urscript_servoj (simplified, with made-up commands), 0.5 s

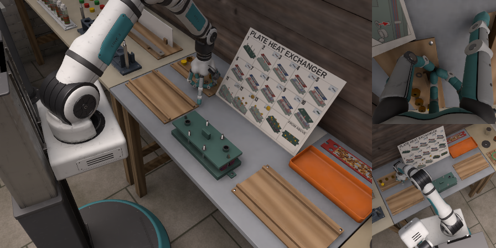R joints -25 47 91 0 41 -104, 591 248 13, 0 0 -100, -62 78 0, 9, tips 0 -13 133, 102 -33 138, 7 10 133, -8 11 133, -103 -34 137. Torso joints 667. Base. Camera 50 -701 886, 31 63 -71, 90 -43 2
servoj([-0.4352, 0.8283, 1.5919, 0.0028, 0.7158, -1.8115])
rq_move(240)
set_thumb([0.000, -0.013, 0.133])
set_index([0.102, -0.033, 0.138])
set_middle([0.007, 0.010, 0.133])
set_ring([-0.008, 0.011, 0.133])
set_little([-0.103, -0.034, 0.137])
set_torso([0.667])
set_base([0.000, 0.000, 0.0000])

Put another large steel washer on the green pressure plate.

servoj([-0.4202, 0.6627, 1.6659, 0.0026, 0.8069, -1.7670])
rq_move(255)
set_thumb([0.000, -0.011, 0.131])
set_index([0.105, -0.034, 0.136])
set_middle([0.006, 0.008, 0.131])
set_ring([-0.006, 0.008, 0.131])
set_little([-0.099, -0.032, 0.140])
